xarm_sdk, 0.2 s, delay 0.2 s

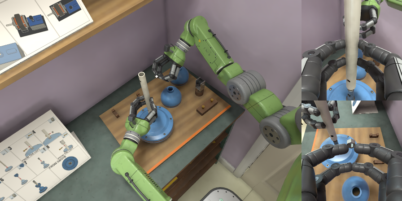R 619 -105 1096, 4 82 -58, 100 -4 1, 7, tips 18 -12 130, 18 12 131, -18 6 131, -18 -6 131. L 560 7 1093, 51 -86 0, -86 -51 0, 15, tips 19 15 146, 18 -16 146, -18 -16 146, -18 16 145. Base. Camera 130 231 1786, 50 -28 -82, -63 -77 -12
right.set_servo_cartesian([619.2, -105.2, 1096.5, 179.4, -54.7, 88.0])
right.set_gripper_position(49)
right.move_thumb(18.4, -11.8, 130.5)
right.move_index(18.4, 11.5, 130.7)
right.move_middle(-18.4, 6.0, 130.7)
right.move_ring(-18.4, -5.9, 130.7)
left.set_servo_cartesian([559.7, 7.2, 1093.1, 62.9, -89.9, 57.8])
left.set_gripper_position(103)
left.move_thumb(18.8, 15.3, 145.9)
left.move_index(18.4, -16.0, 145.9)
left.move_middle(-18.4, -15.7, 145.8)
left.move_ring(-18.4, 15.6, 145.4)
base.move(0.0, 0.0, 0.0)

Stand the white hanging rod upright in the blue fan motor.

right.set_servo_cartesian([618.7, -105.3, 1096.7, 179.4, -54.8, 88.1])
right.set_gripper_position(0)
right.move_thumb(18.4, -9.7, 129.3)
right.move_index(18.4, 7.6, 128.7)
right.move_middle(-18.4, 1.9, 128.6)
right.move_ring(-18.4, -1.8, 128.6)
left.set_servo_cartesian([559.5, 6.0, 1079.1, -27.1, -89.9, 147.8])
left.set_gripper_position(4)
left.move_thumb(18.7, -14.8, 129.2)
left.move_index(18.4, 24.5, 119.7)
left.move_middle(-18.4, 25.1, 119.4)
left.move_ring(-18.4, -23.8, 121.0)
base.move(-0.2, 0.1, 0.0)
